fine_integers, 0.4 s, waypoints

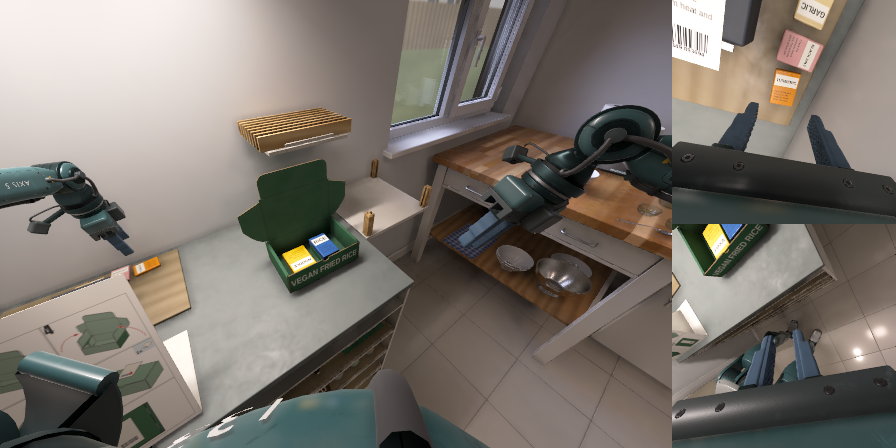R 452 -164 276, 1 41 -91, 46 -81 -36, 22. L 432 667 125, 10 2 -99, 60 80 8, 60. Base. Head 12 40. Camera 113 17 559, 75 16 -64, 20 -98 0
45243,-16357,27611,-26510,-6361,-1544,2235,43219,66749,12464,9677,28950,845,5971,0,0,0,2029,6920

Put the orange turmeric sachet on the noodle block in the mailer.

45251,-16350,27608,-26512,-6360,-1542,2235,43866,67072,2038,9680,28967,842,5971,1,17,-2,2027,6920
